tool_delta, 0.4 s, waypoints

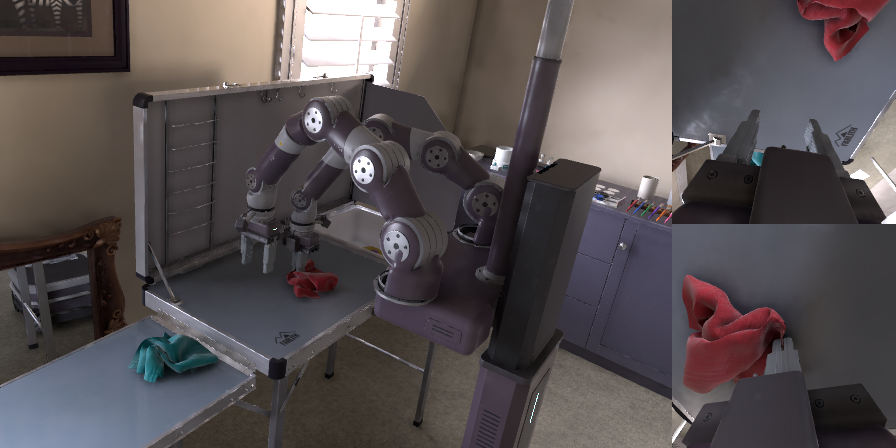R -24 768 1517, 1 100 -1, -81 1 58, 2. L -127 679 1363, 1 100 -1, 82 -1 -57, 61. Base. Camera 1580, 4 37 93, 99 -11 0

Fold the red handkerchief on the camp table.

R501504504499500500498 L502499502501500499499 B500500500
